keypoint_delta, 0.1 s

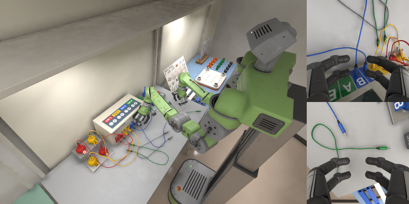R 248 900 970, 0 100 1, -48 0 88, 33, tips 19 -24 130, 18 24 130, -18 24 130, -18 -25 131. L -67 906 731, -28 88 -39, -50 -48 -72, 34, tips 18 25 131, 18 -25 130, -18 -25 130, -18 25 130. Base. Camera 977, 2 68 73, 100 -3 0

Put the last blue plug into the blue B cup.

R470509440508500506488501492t500500500i500500500m500500500r500500500 L506475471516514512515503508t500499500i500500500m500500500r500500500 B500500500
